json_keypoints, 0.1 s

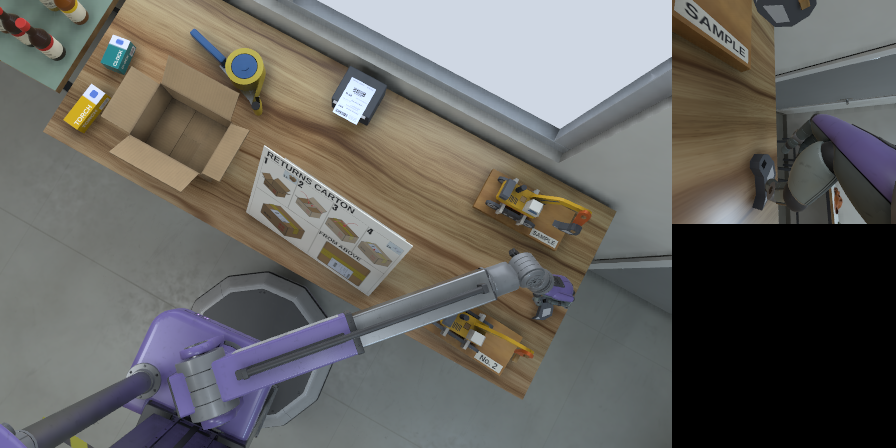R 560 -732 49, -47 -32 -82, 56 -83 0, 22, tips 15 19 122, 16 76 123, 6 36 87, -8 32 78, -18 32 70. Base. Camera 387 -167 1416, 10 4 -99, 40 -92 1
{"arm": {"points": [616.6, -693.5, 148.4, 548.7, -714.3, 49.4, 572.0, -748.9, 49.5], "thumb": [15.3, 19.3, 122.0], "index": [15.6, 75.8, 123.1], "middle": [6.5, 36.2, 87.0], "ring": [-8.4, 31.5, 77.8], "little": [-18.3, 32.2, 70.2]}, "base": [0.0, 0.0, 0.000]}

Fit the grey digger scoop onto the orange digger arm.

{"arm": {"points": [618.7, -694.6, 136.4, 548.6, -716.5, 39.3, 571.7, -751.0, 39.2], "thumb": [15.2, 19.5, 122.0], "index": [15.5, 75.9, 123.1], "middle": [5.7, 36.5, 87.3], "ring": [-8.4, 31.5, 77.3], "little": [-17.4, 32.5, 70.3]}, "base": [0.2, 0.1, 0.000]}
